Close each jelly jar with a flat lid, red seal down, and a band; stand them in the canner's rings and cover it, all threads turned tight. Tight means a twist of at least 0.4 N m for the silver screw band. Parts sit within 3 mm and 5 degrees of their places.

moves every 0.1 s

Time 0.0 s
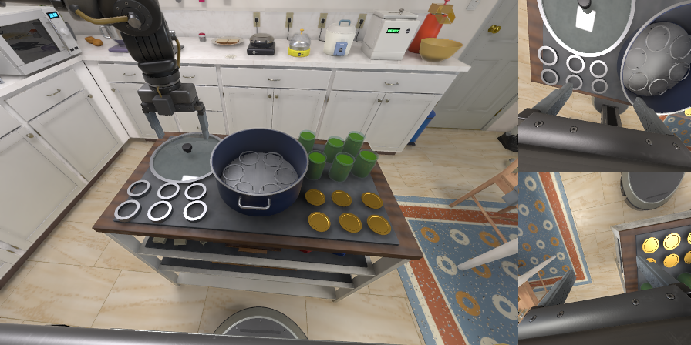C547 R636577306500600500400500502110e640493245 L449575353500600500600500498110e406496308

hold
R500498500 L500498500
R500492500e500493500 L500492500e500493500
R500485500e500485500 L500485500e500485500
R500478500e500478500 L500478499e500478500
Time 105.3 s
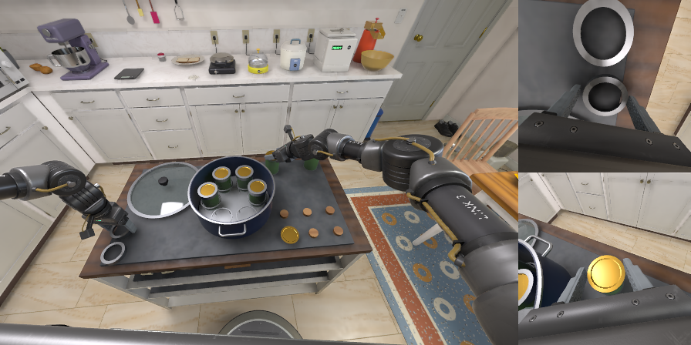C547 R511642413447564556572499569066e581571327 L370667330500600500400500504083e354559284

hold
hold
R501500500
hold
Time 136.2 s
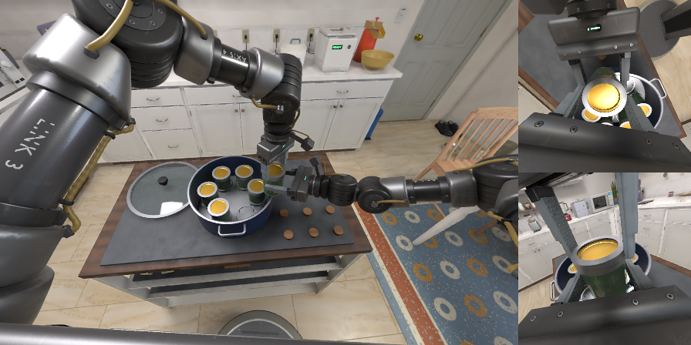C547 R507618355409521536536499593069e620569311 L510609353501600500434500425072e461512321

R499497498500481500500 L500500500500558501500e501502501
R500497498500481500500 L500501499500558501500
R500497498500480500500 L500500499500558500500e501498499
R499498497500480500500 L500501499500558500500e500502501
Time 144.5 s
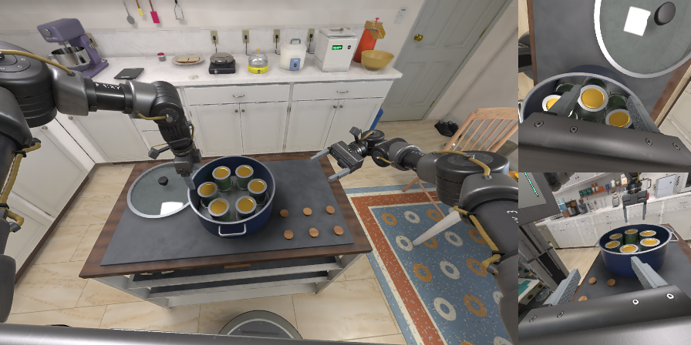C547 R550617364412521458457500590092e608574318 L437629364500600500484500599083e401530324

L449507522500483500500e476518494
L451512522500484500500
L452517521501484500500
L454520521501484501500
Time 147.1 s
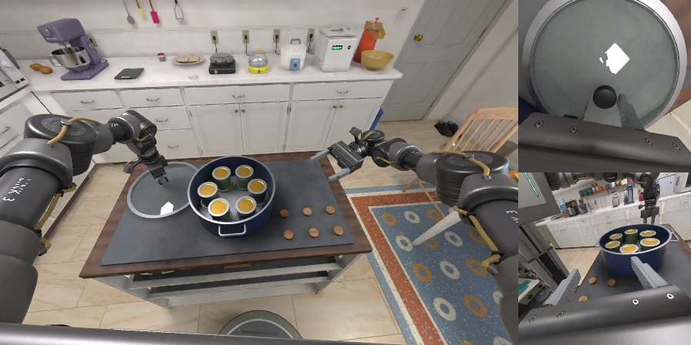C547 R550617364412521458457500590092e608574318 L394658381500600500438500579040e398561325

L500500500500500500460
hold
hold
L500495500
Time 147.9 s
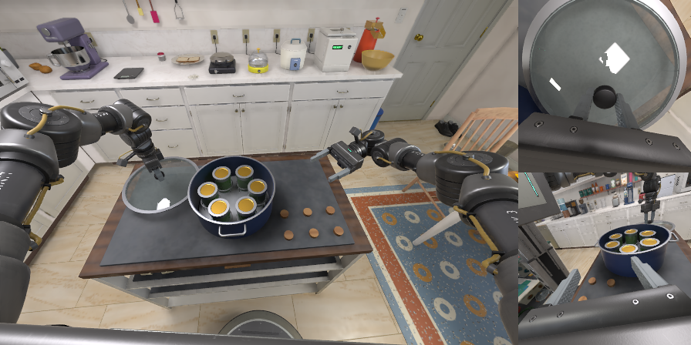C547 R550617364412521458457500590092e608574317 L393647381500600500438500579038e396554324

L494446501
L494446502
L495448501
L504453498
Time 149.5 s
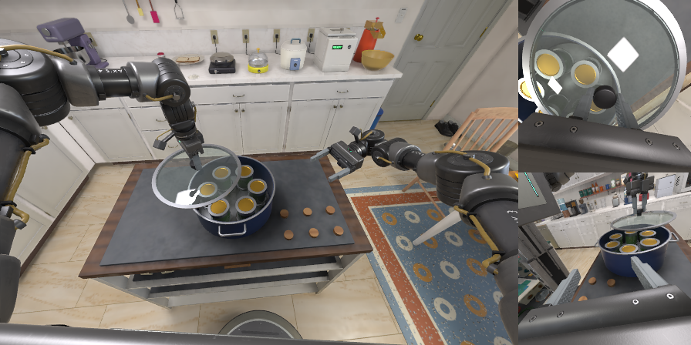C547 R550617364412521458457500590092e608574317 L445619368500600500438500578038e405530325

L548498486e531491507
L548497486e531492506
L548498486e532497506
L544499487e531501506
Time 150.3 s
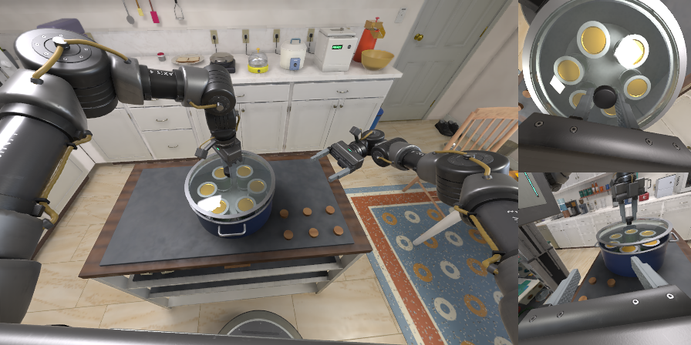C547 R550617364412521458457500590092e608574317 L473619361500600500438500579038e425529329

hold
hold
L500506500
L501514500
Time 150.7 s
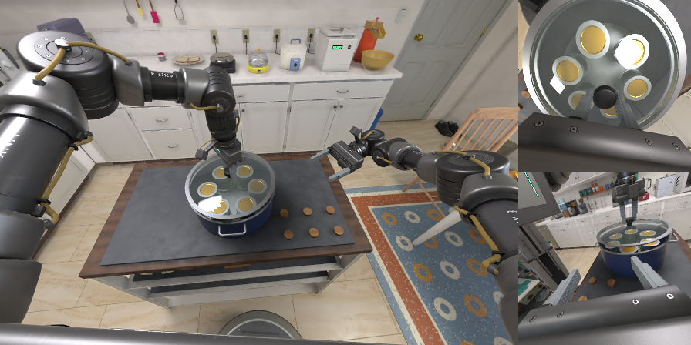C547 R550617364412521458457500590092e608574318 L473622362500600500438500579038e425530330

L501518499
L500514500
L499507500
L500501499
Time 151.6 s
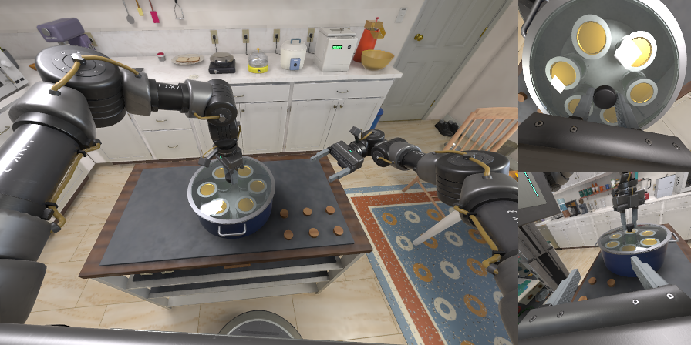C547 R550617364412521458457500590092e608574317 L473627362500600500438500579038e426534331

hold
L500499499
hold
hold
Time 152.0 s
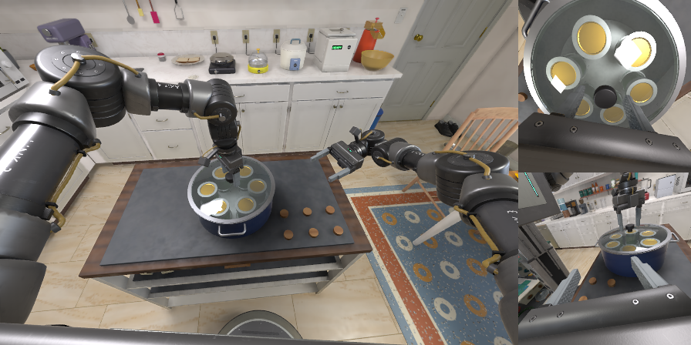C547 R550617364412521458457499590092e608574318 L473627362500600500438500579070e426534331

hold
L500499499
L500493499
L499484499
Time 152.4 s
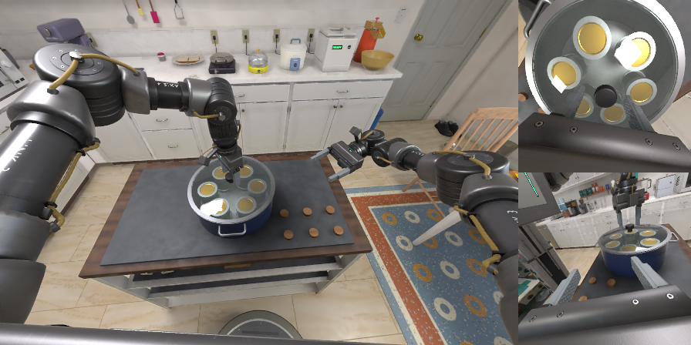C547 R550617364412521458457500590092e608574318 L473625362500600500438500579070e426534331

L497474497
L494467494
L489465487e484471490
L484468481e480467487
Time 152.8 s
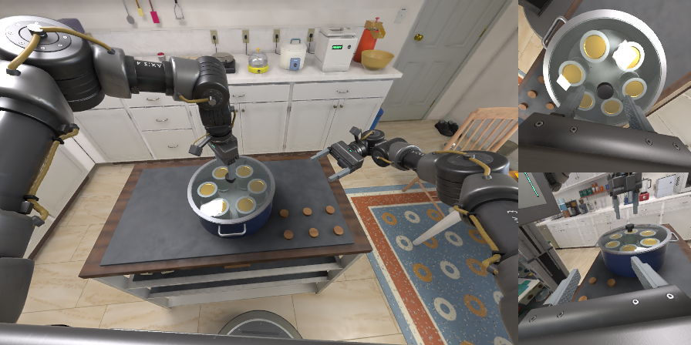C547 R550617364412521458457500590092e608574318 L470613358500600500438500579070e422525328

L482476479e479473487
L485485482
L491494490
L497498497
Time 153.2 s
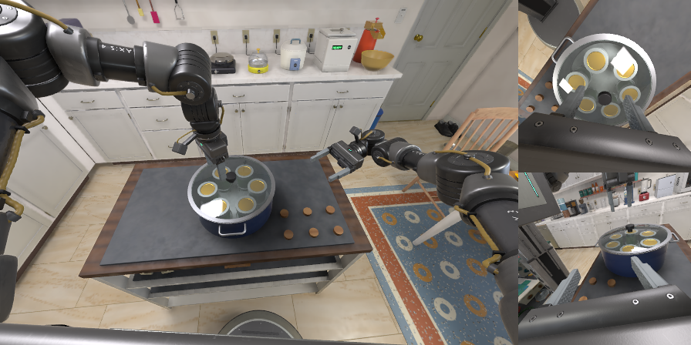C547 R550616364412521458457499590092e608574318 L465607352500600500438500579070e415517324

hold
hold
hold
hold
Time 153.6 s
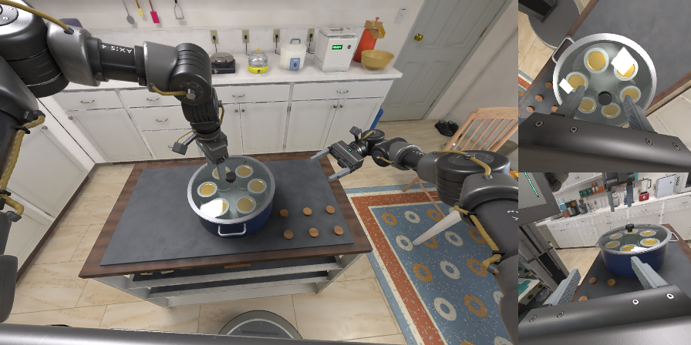C547 R550617364412521458457499590092e608574318 L465607352500600500438500579070e415517324

hold
hold
hold
hold
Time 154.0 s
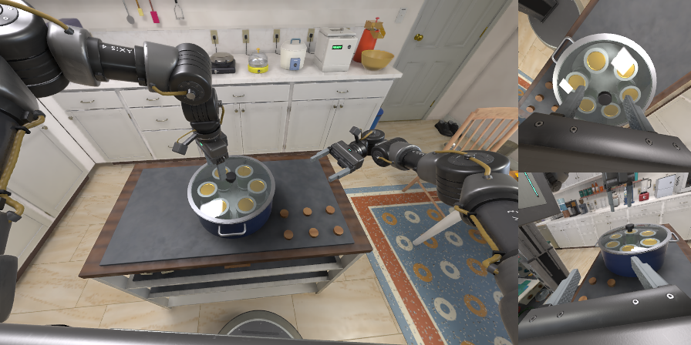C547 R550617364412521458457500590092e608574318 L465607352500600500438500579070e415517324

hold
hold
hold
hold
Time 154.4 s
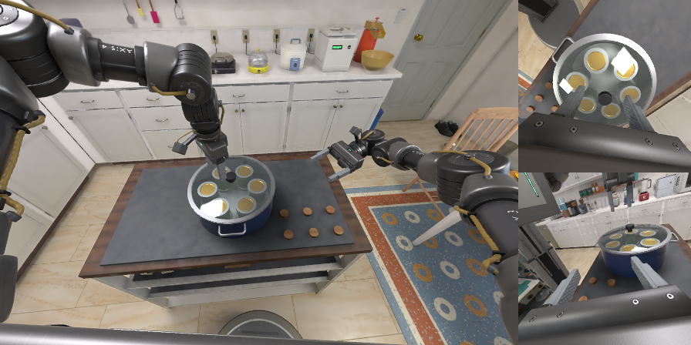C547 R550616364412521458457499590092e608574318 L465607352500600500438500579070e415517324

done
